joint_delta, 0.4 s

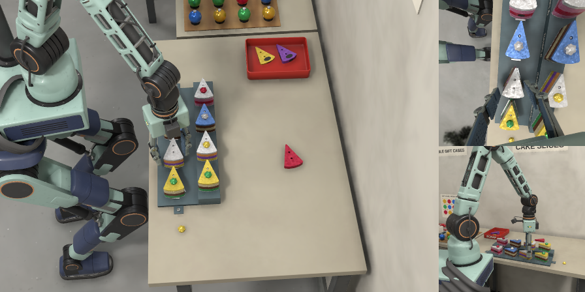R joints 41 15 -1 129 1 36 36, 298 -242 52, 0 0 -100, 98 21 0, 61. Torso joints 223. Base. Camera 248 -1153 1365, 11 56 -82, 98 -21 -2

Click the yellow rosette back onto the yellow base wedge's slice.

R499482499494499523500500 B500500500
